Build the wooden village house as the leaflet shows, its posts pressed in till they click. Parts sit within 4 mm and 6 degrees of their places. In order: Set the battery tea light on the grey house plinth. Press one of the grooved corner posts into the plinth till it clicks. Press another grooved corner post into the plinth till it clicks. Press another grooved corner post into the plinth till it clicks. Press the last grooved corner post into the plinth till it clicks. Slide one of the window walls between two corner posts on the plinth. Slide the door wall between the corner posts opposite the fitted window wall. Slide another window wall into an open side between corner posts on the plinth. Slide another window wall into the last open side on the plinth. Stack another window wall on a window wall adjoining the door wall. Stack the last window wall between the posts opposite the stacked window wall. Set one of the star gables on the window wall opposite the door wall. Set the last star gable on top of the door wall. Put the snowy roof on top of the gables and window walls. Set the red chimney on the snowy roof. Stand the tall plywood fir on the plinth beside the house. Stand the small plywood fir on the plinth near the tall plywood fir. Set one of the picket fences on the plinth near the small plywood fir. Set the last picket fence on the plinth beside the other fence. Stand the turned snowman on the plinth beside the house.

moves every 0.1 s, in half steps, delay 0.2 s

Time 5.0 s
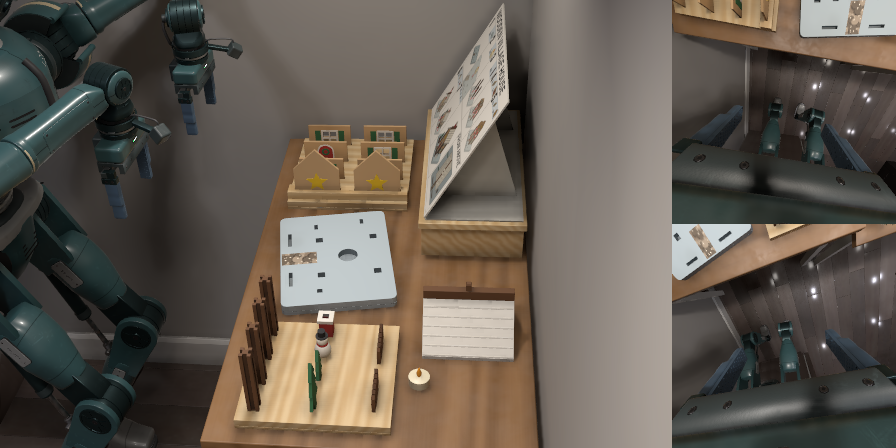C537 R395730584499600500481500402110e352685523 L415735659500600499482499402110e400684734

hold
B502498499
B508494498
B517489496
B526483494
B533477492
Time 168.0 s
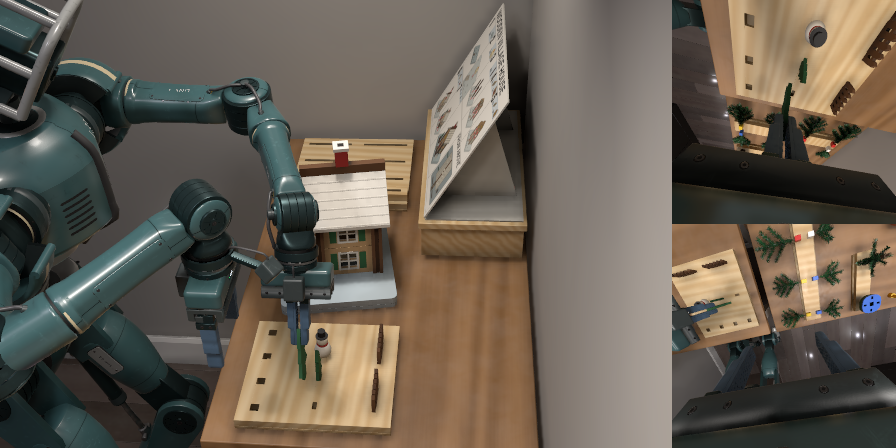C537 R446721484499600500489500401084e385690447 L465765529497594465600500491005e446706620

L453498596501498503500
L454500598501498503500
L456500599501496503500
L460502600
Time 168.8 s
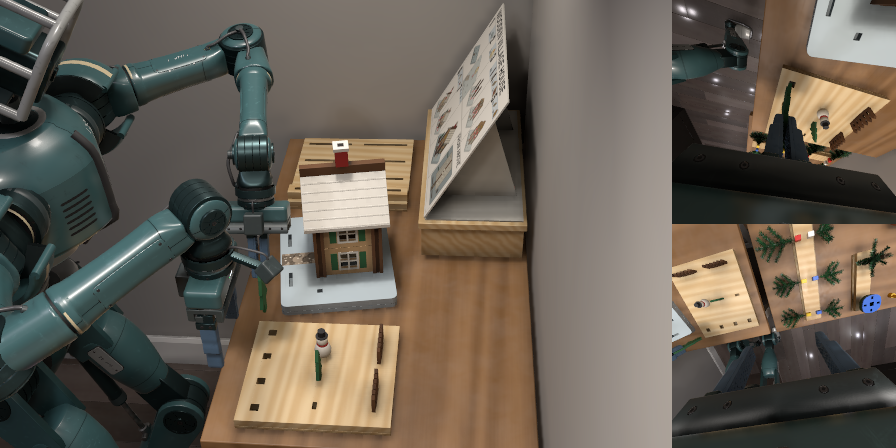C537 R446721484499600500489500401084e385690447 L447763570498594465600500495005e438701664

L472502602501496503500e423498589
L474502603
L478500603500498500500
L484498603500498500500
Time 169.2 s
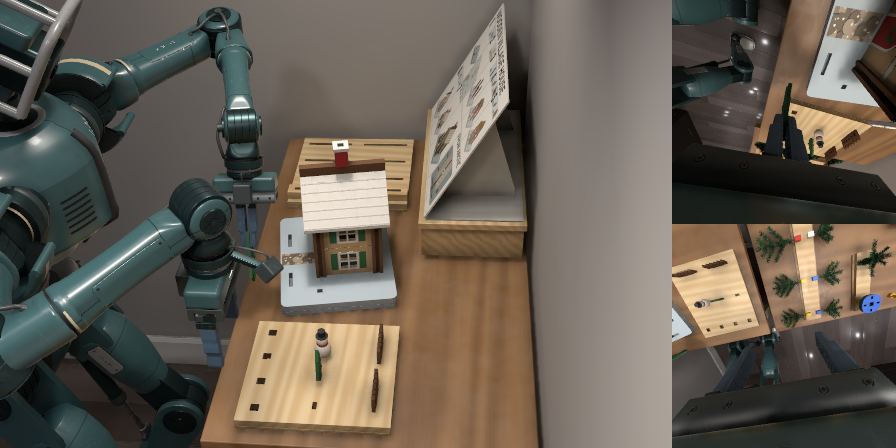C537 R446721484499600500489500401084e385690447 L441763592499593465600500497005e424701684

L494500606502498501500
L506500602502498501500
L524502600502496501500
L539502597
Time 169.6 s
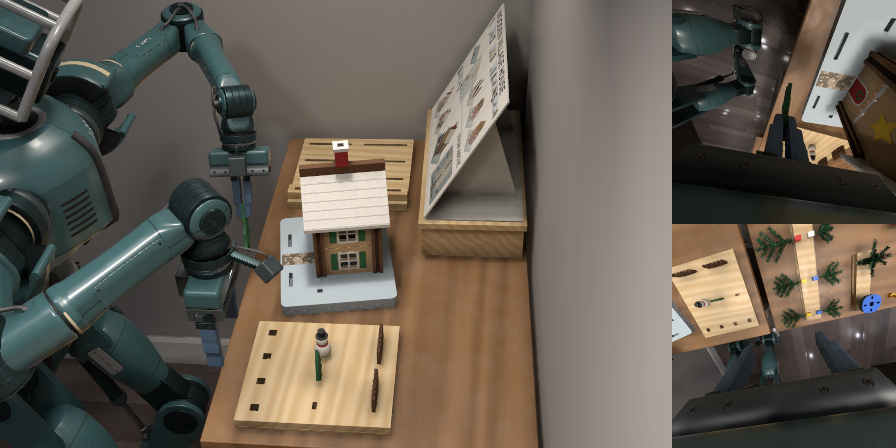C537 R446721484499600500489500401084e385690447 L438763615499593464600500499005e402705701

L559500585500496500500
L575500574
L587502561502496501500e532490488
L593502548e548486483
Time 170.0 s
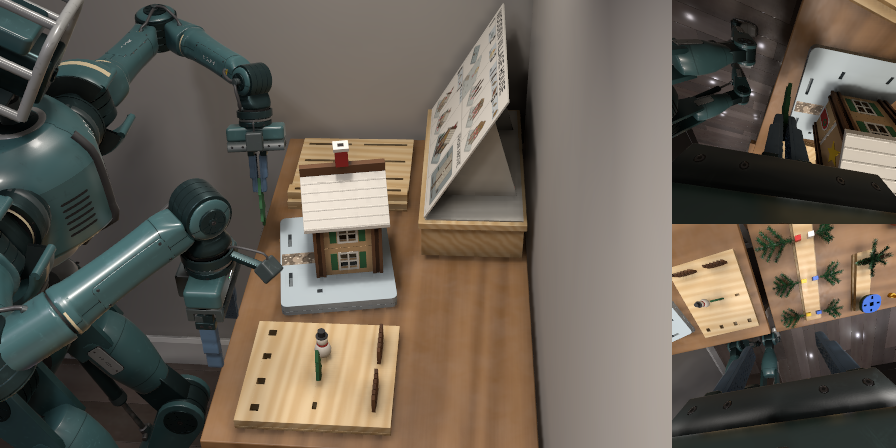C537 R446721484499600500489500401084e385690447 L446763635500593464600500502005e389707705

L597502537503496499500e559484477
L599502533e565494472
L596504528501498498500e565494468
L589512524501498498500
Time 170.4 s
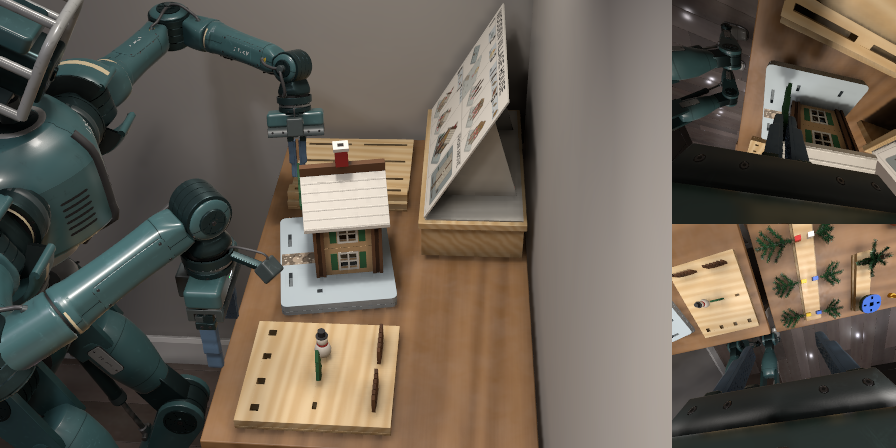C537 R446721484499600500489500401084e385690447 L465763646500594465600501504005e399705702

L584518520501496498500
L572524513
L546530502
L524530494
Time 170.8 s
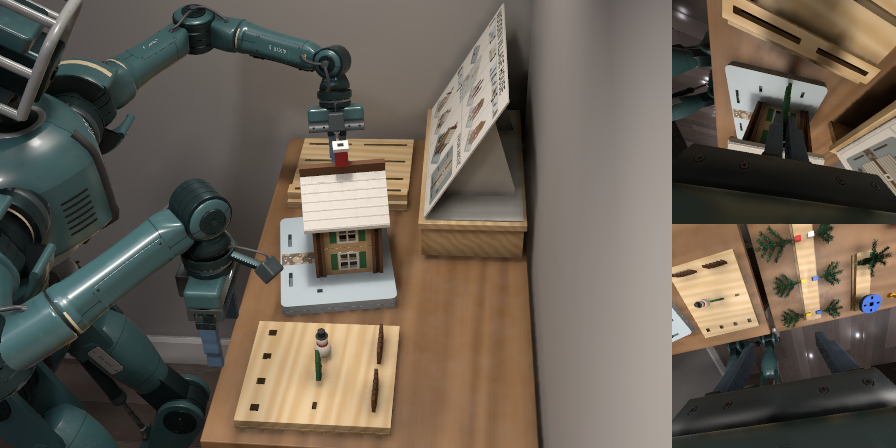C537 R446721484499600500489500401084e385690447 L485765652501593465600501505005e413705694

L508518495
hold
hold
hold
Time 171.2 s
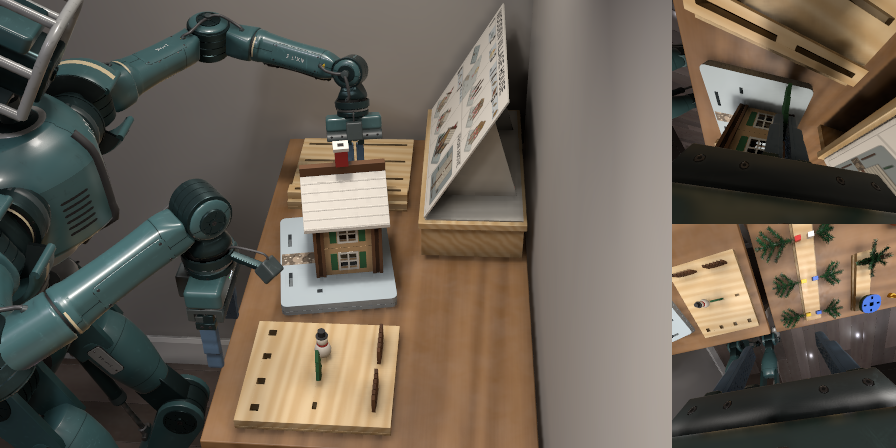C537 R446721484499600500489500401084e385690447 L491771651502593465600500506005e418707690

L504498484
L506498470500498500500
L508498467
L507500475
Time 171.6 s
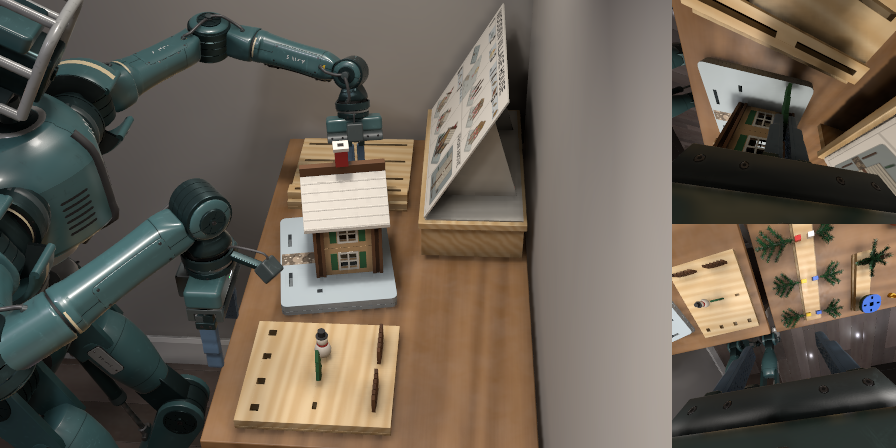C537 R446721484499600500489500401084e385690447 L492770650502593465600500506005e419707690

L503504486501500498500
L501508496
L500512500
L500516500
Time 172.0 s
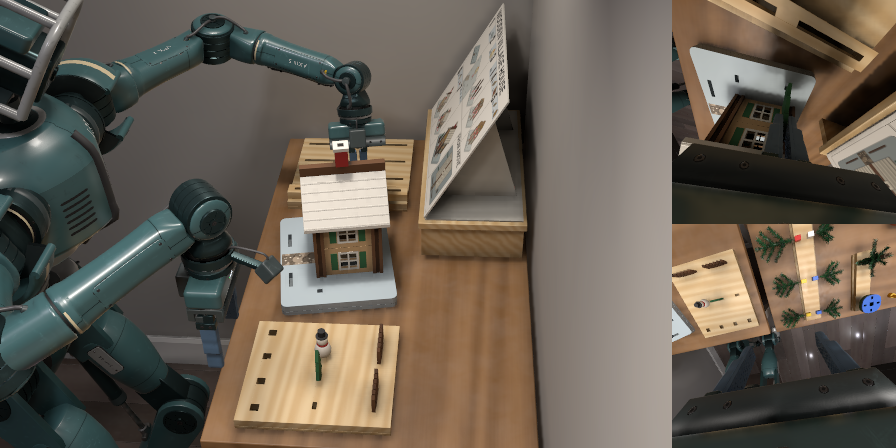C537 R446721484499600500489500401084e385690447 L493771645503594465600499507005e421707688

L500520500
L500524500
hold
L498526499
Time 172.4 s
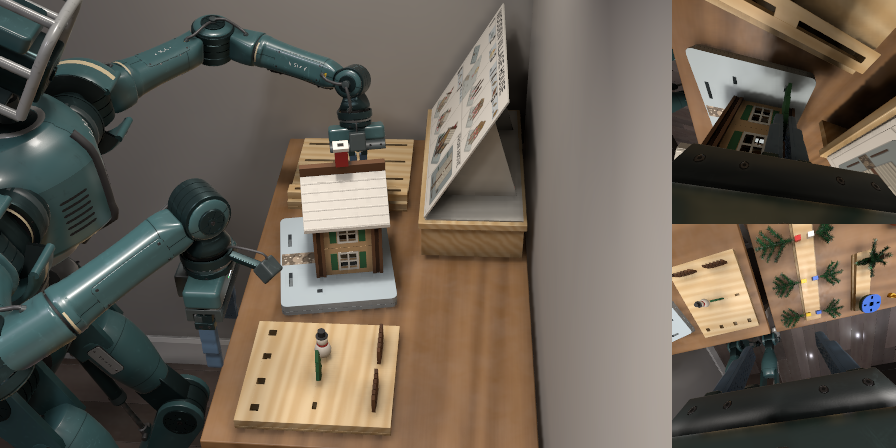C537 R445721484500600500489500401084e385690447 L493772645503594465600499507005e421707688

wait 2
L500514500
L500502500
L500492500
L498484499
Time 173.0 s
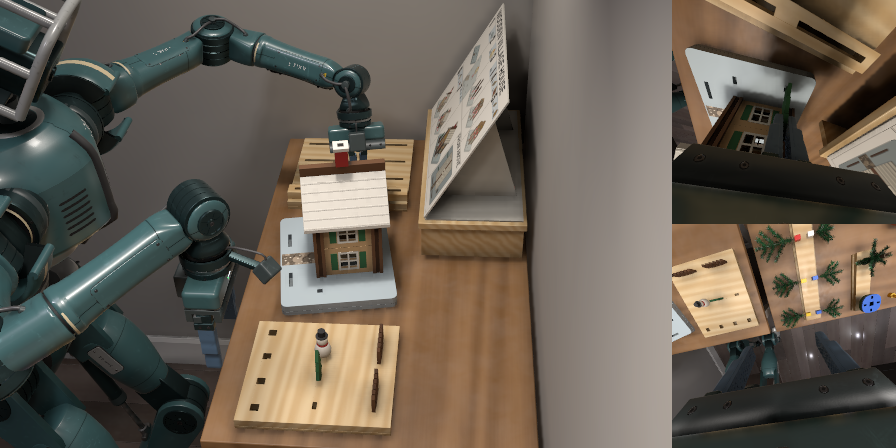C537 R445721484499600500489500401084e385690447 L493772645503594465600499507005e421707688

L497484501
hold
L502500501
hold
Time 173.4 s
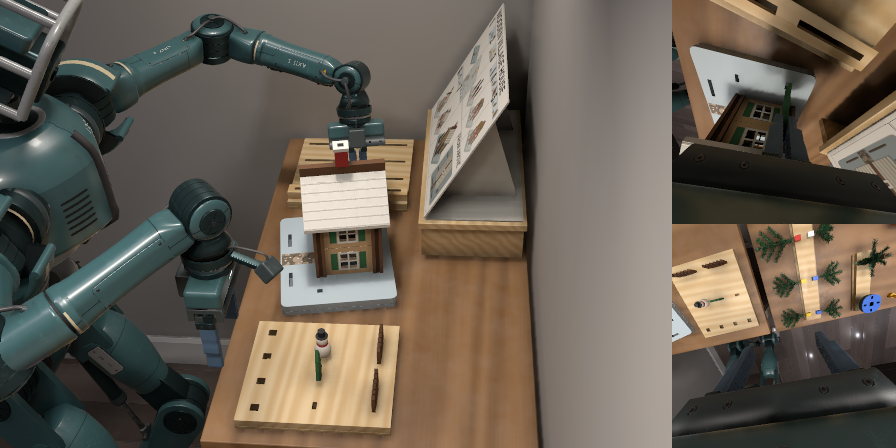C537 R446721484499600500489500401084e385690447 L493770645503594465600499507005e421707688

hold
L498506499
L498512499499500502500
L500516500
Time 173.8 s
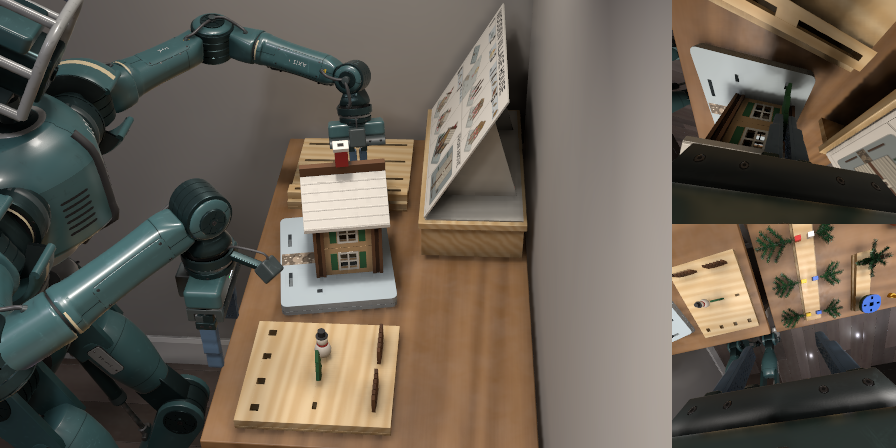C537 R446721484499600500489500401084e385690447 L493770645503594465600499507005e421707688

L500518500
L500518500
L500516500
L500510500
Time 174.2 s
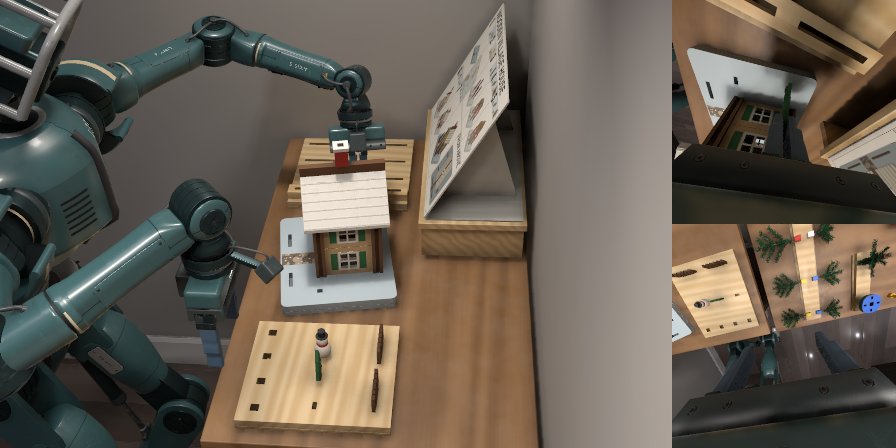C537 R446721484499600500489500401084e385690447 L493773645502594465600500507005e421708688

hold
hold
L500500500500500500519
hold
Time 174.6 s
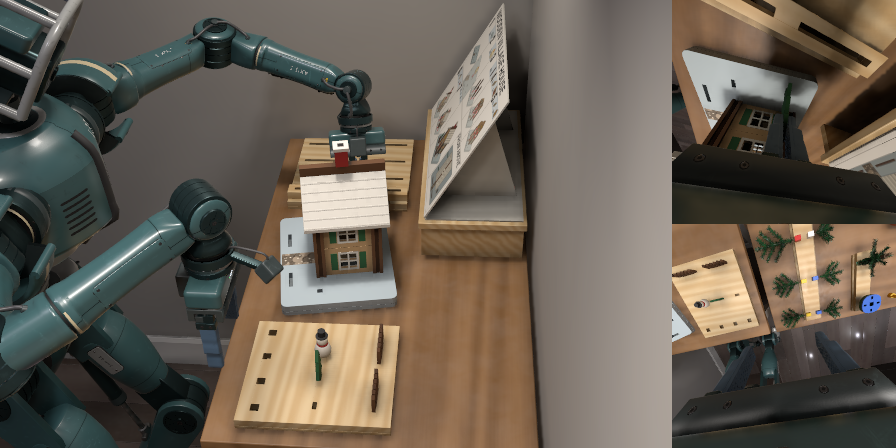C537 R446721484499600500489500401084e385690447 L493775645502594465600500507005e421709688

hold
hold
L499496502
L500476511
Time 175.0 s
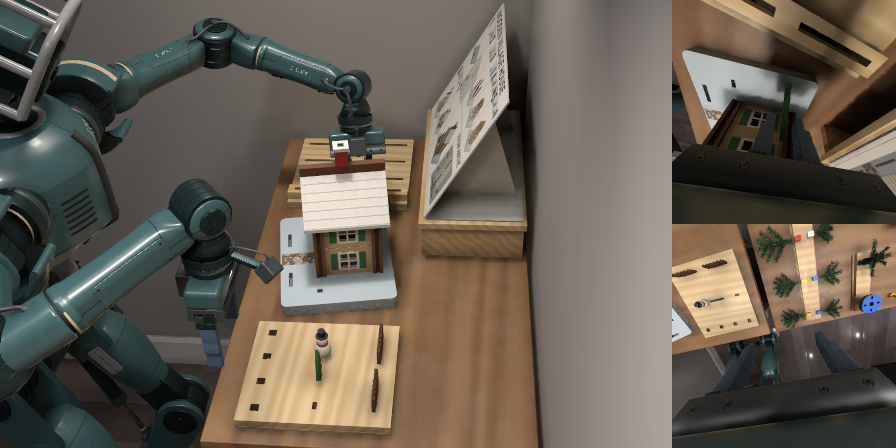C537 R446721484499600500489500401084e385690447 L493775645502594465600500507024e421709688

L499450521e488476509
L495426532
L490414541
L479414548
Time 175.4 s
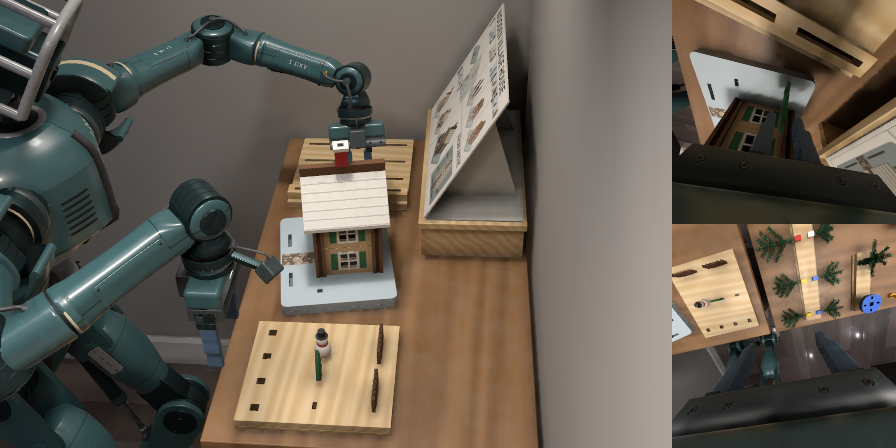C537 R446721484499600500489500401084e385689447 L493770647502594465600500507024e420706689

L465422545500502500500
L440446519
L418474485497502501500
L411492457497504501500
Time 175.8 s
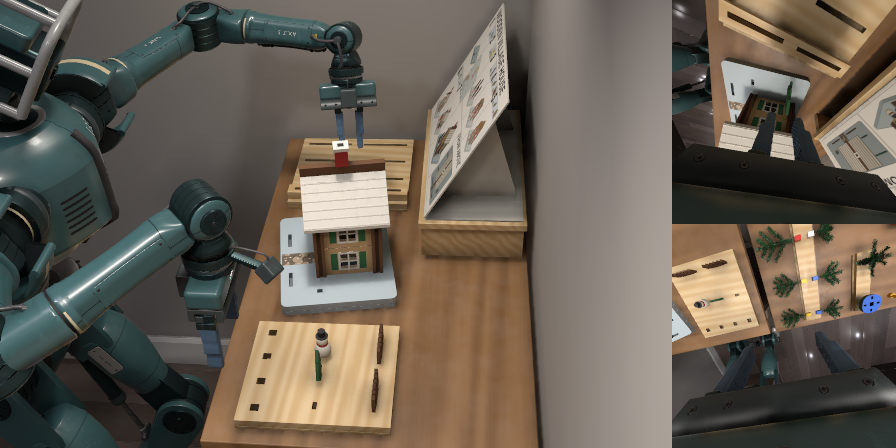C537 R446721484499600500489500401084e385689447 L488752656502593465600500506024e413701694

L416500438498504499500
L418504426497504501500
L420506422497504501500
L424508422497504501500
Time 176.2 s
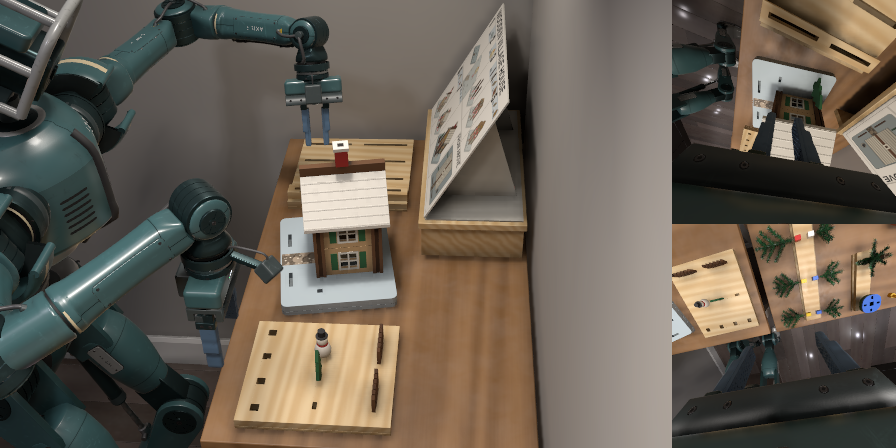C537 R446721484499600500489500401084e385689447 L470749649502593464600499504024e401702701

L427508420496504501500
L430508417
L438508414497502501500e515488493
L444508408497504501500
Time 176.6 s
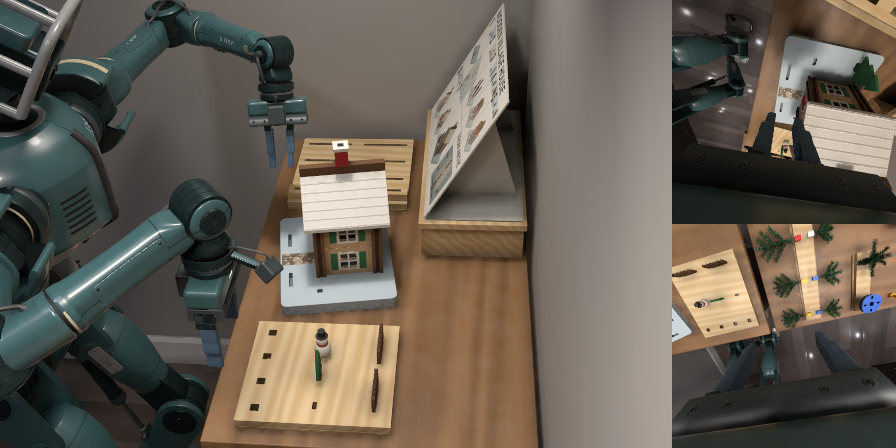C537 R446721484499600500489500401084e385689447 L454750633501593462600500501024e396704703

L452508404497504501500
L466508400497504501500
L477508398496504501500
L495508396496504501500
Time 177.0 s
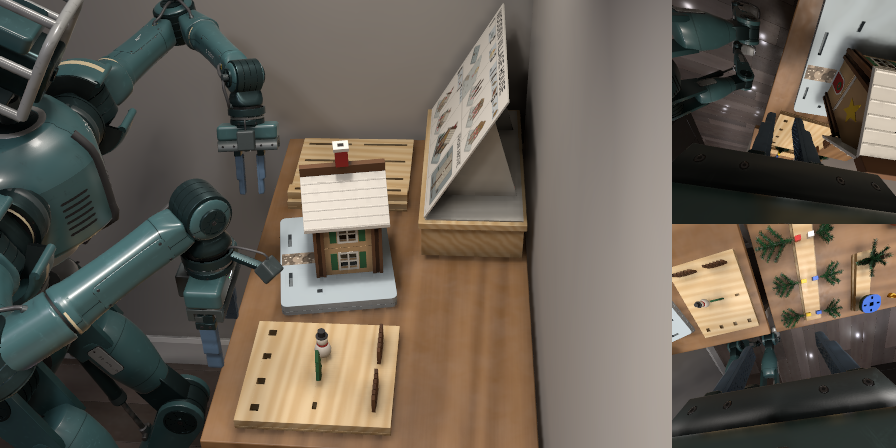C537 R446721484499600500489500401084e385690447 L443752616500592461600500500024e403701700

L510510395e590478422
L524510398498502499500
L534508400498504499500
L540510400
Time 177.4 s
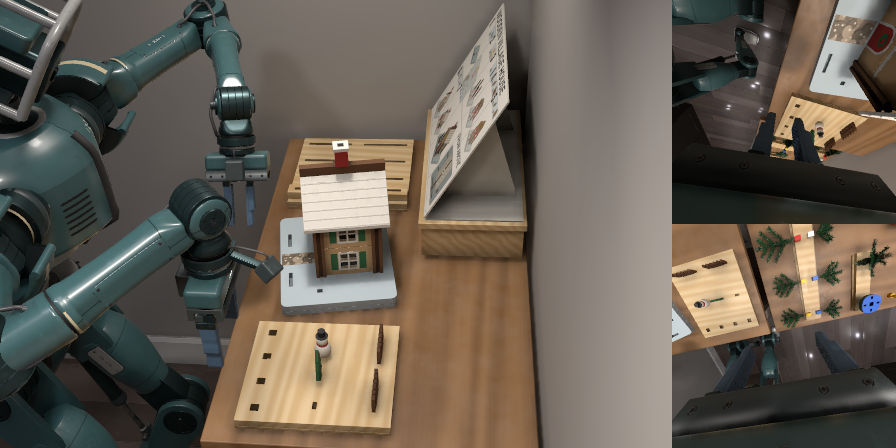C537 R446721484499600500489500401084e385690447 L439754593498592460600501497024e422697686

L545514404496502499500
L552516408496504499500
L557518412e539512414
L563520414498502499500e533512408
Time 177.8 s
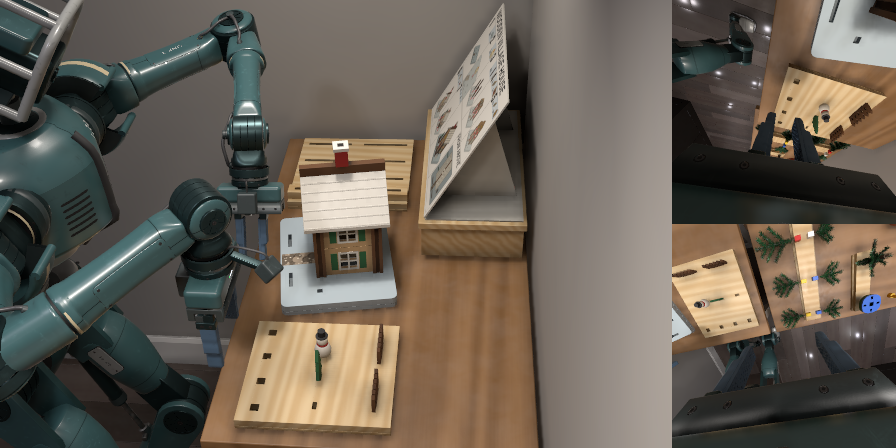C537 R446721484499600500489500401084e385690447 L446756571497591459600501495024e437697666

L566522417498502499500
L568528424498504499500
L566532430
L557540442498502499500
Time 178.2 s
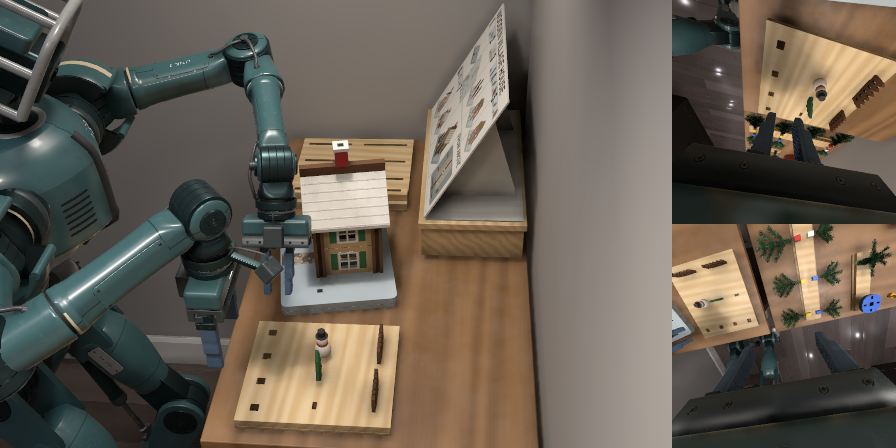C537 R446721484499600500489500401084e385690447 L459761550496591458600501492024e444700646

L547544453
L531542473
L517538489499500497500
L507522498
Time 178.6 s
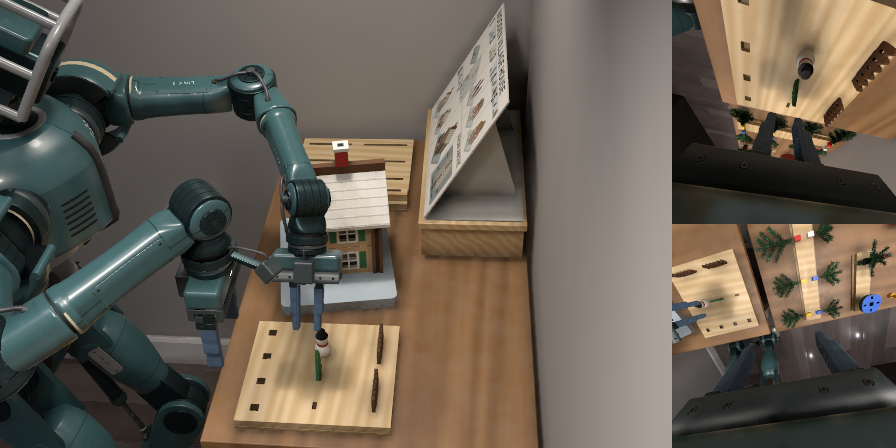C537 R446721484499600500489500401084e385690447 L470769536494590457599502490024e446708630

L504508501
L502500501
hold
L500504500
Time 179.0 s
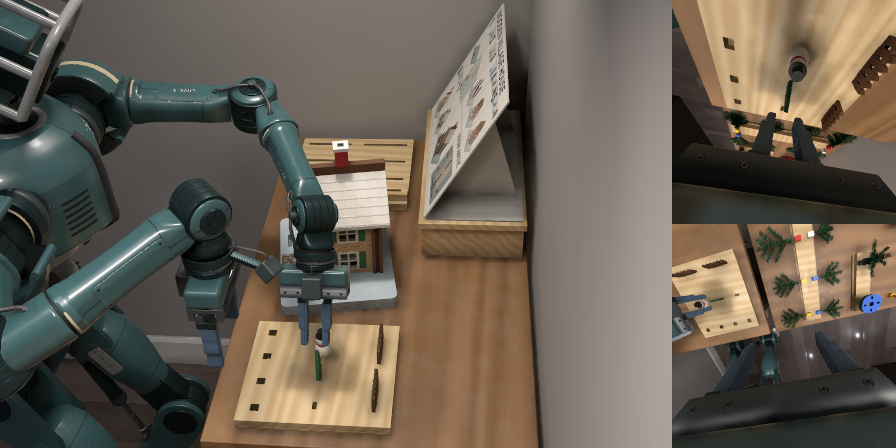C537 R446721484499600500489500401084e385690447 L472774535495590456600501490024e446712627

L502522501
L504540501
L502544501
L500536500
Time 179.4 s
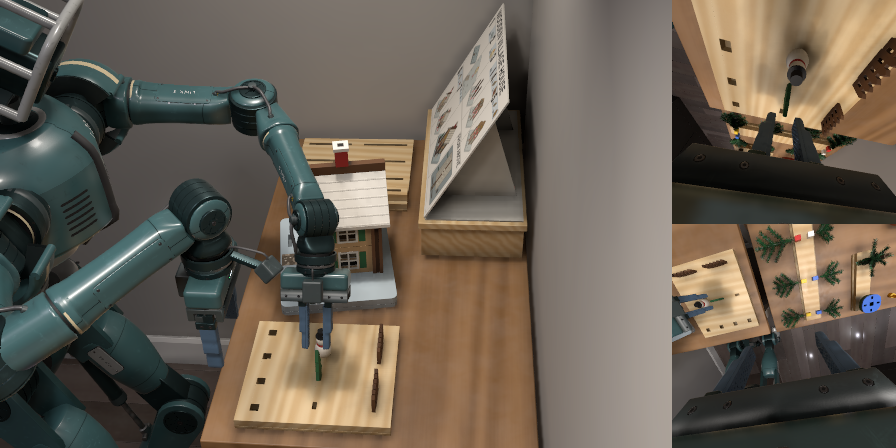C537 R446721484499600500489500401084e385690447 L472777535495590456600501490024e446713627

L500522500
hold
hold
hold
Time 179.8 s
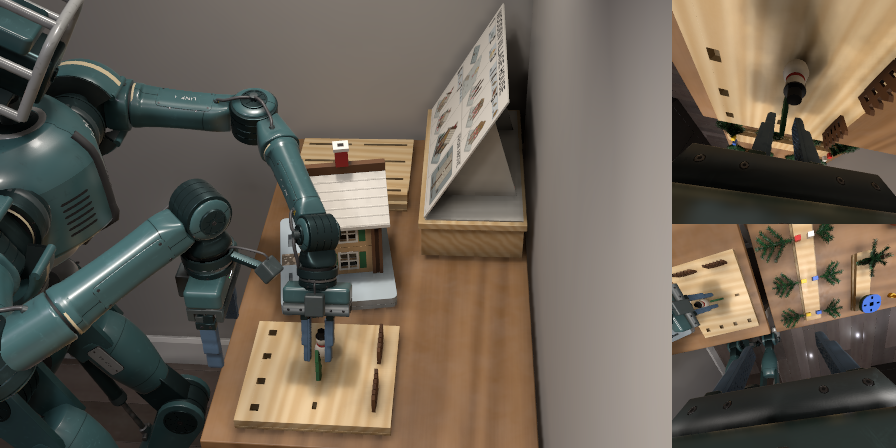C537 R446721484499600500489500401084e385690447 L473783535495590456600501490024e446717626

L500498500500500500476
hold
hold
hold
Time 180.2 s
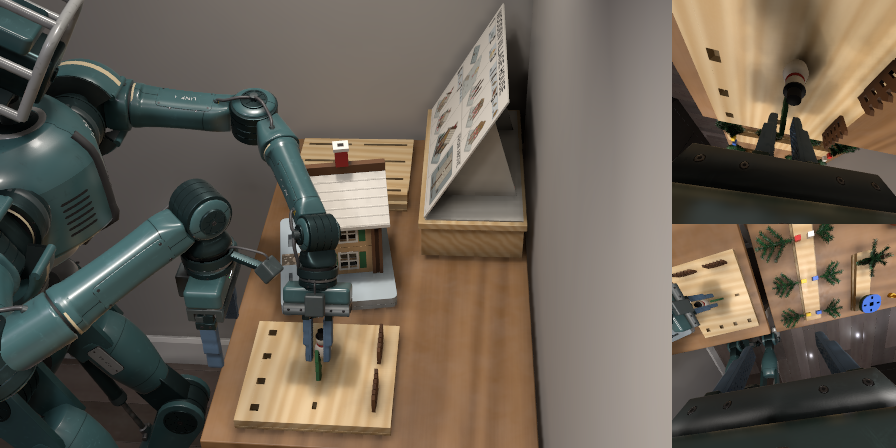C537 R446721484499600500489500401084e385690447 L473783535495590456600501490014e446717626

hold
hold
L500486500
L499460502
L485446512
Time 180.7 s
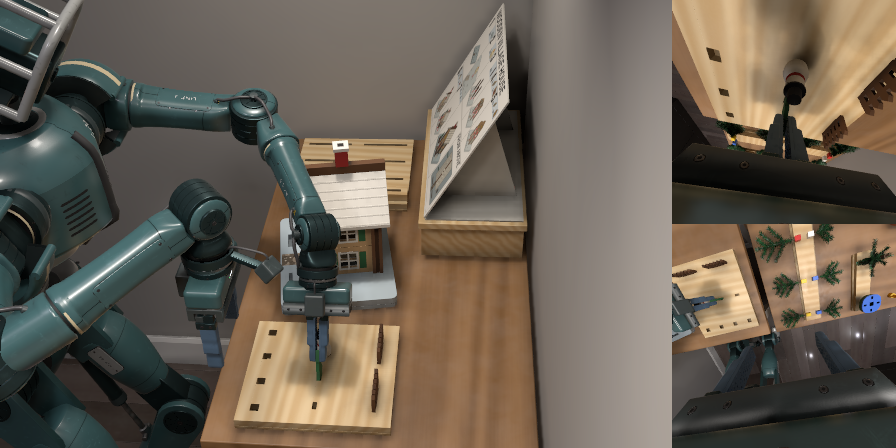C537 R446721484499600500489500401084e385690447 L473783535495590456600501490005e446717626

L458448527500498500500
L436460543
L422476553500498500500
L416490561499496502500e489468577
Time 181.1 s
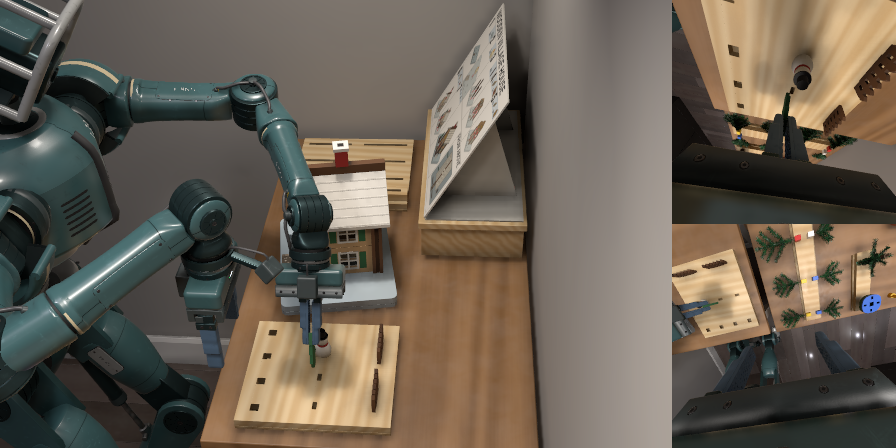C537 R446721484499600500489500401084e385690447 L469773538496590456600500491005e446710632

L416496568499496502500e485472577
L422500576e480480580
L429500585500498500500e473484582
L440498589500496500500
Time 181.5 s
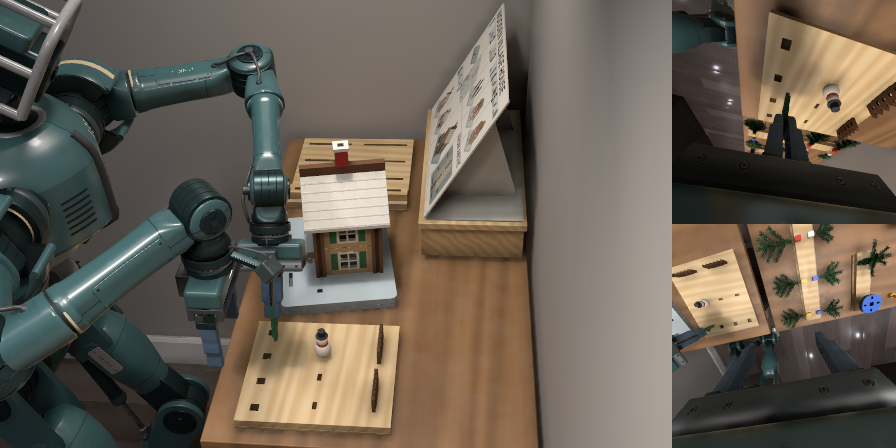C537 R446721484499600500489500401084e385690447 L452770550497590456600500494005e444703648

L445500595
L452500598501498503500
L460500598501496503500
L470500602500496500500e421504597
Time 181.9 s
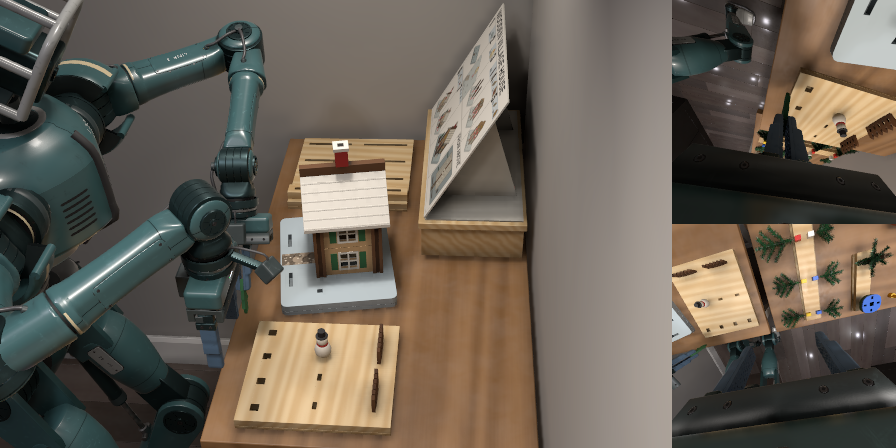C537 R446721484499600500489500401084e385690447 L439770570499590456600499496005e437701667

L477500604500496500500e406506596
L487500606e395508590
L502502607502498501500
L519502607502496501500
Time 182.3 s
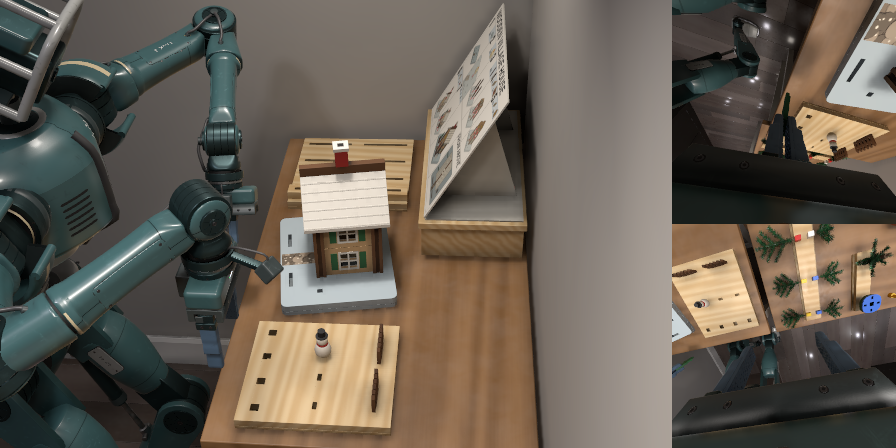C537 R446721484499600500489500401084e385690447 L432770592500589455600499499005e420702689

L535502604500496500500
L548500596500496500500
L560502592502496501500
L568502584502496501500
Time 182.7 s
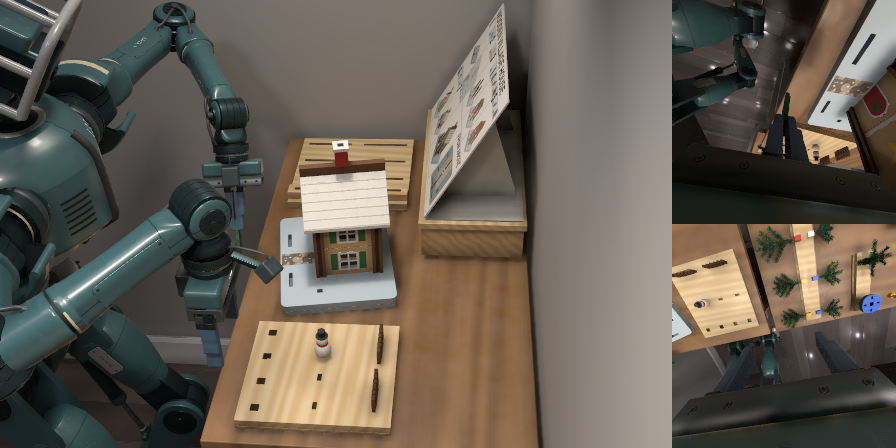C537 R446721484499600500489500401084e385690447 L435770614501589455600500501005e397706703

L574502578
L578504573501496498500
L577506570
L573512562503496499500
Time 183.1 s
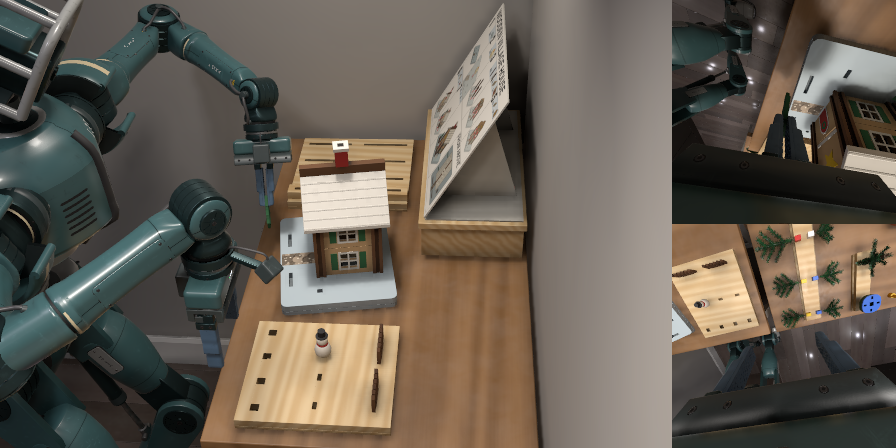C537 R446721484499600500489500401084e385690447 L449770633502589455600500504005e391707705

L566520552e535492485
L552528533500498500500
L531530513
L513526500
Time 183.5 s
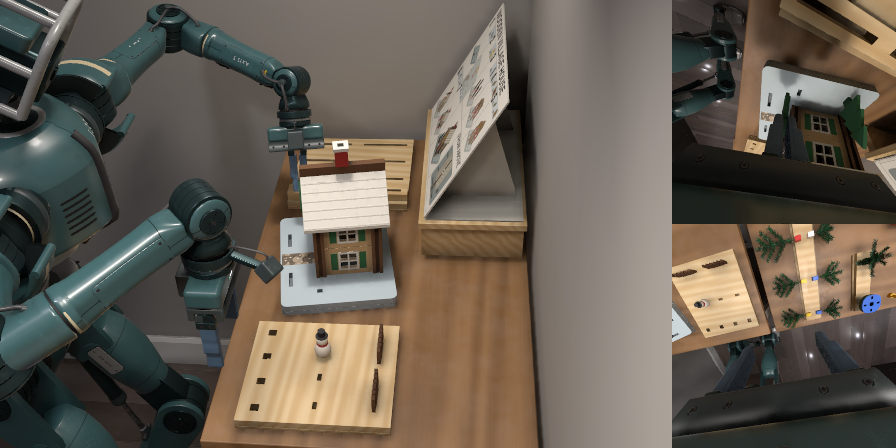C537 R446721484499600500489500401084e385690447 L463772645503590456600500506005e396706703

L505512498
hold
hold
L502498484
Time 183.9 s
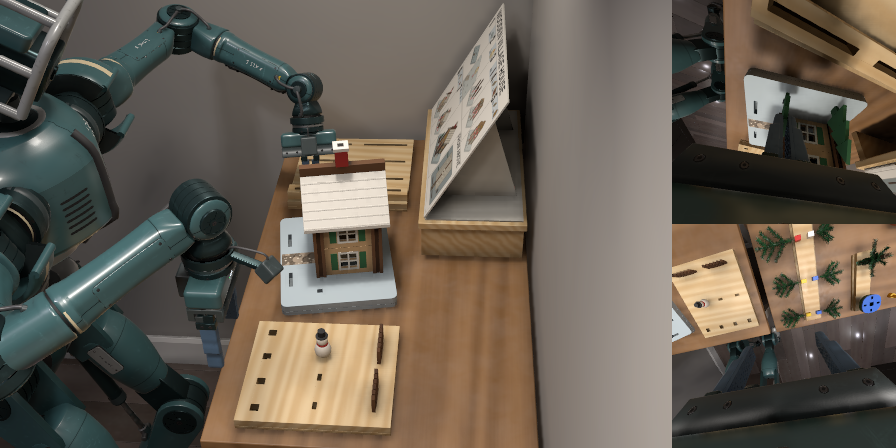C537 R446721484499600500489500401084e385689447 L469777648503589455600500507005e401707701

L502498471
L503500469503500499500
L504502478
L502504488
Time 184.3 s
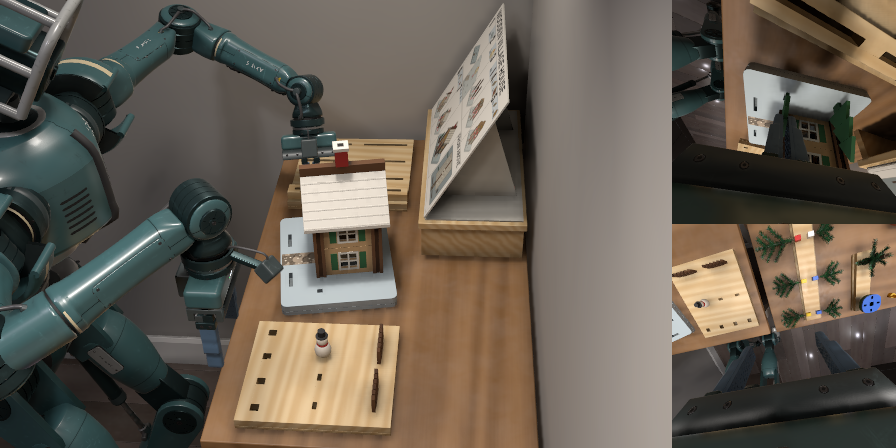C537 R446721484499600500489500401084e385689447 L469777644503589455600500507005e402706701

L499508497
L500512500
L500516500
L500520500
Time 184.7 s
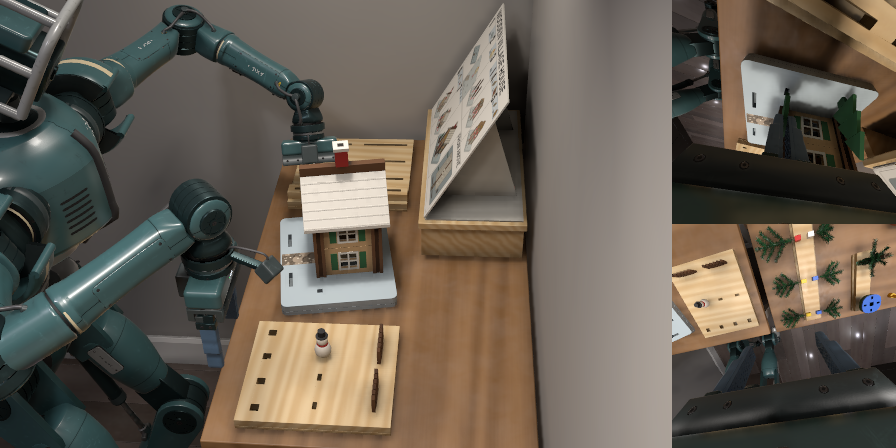C537 R446721484499600500489500401084e385689447 L469778641504590456600499507005e404706700

L499520502
hold
L500504500
hold
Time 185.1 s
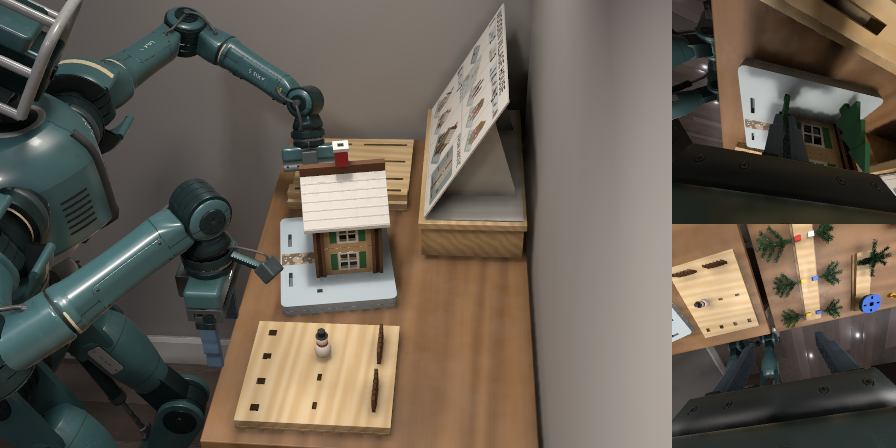C537 R446721484499600500489500401084e385689447 L469782641504590456600499507005e404707699

hold
hold
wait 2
L500500500500500500540
L500500500500500500540
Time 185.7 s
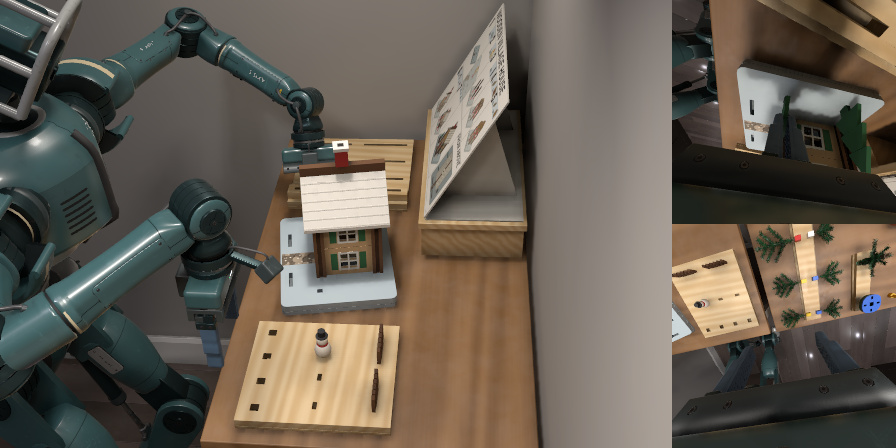C537 R446721484499600500489500401084e385689447 L469782641504590456600499507005e405708699

L500500500500500500540
L500500500500498500540
L500500500500500500540
L500500500500500500540
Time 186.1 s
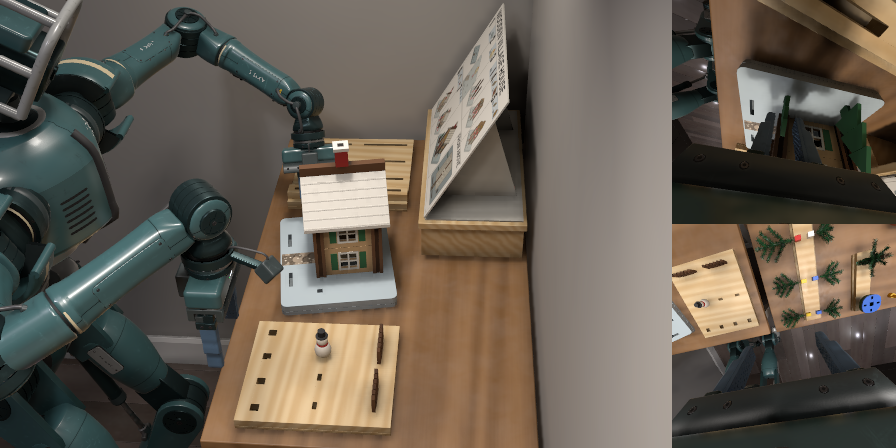C537 R446721484499600500489500401084e385689447 L469782641504590456600499507030e405708699

L500500500500500500540
hold
hold
hold
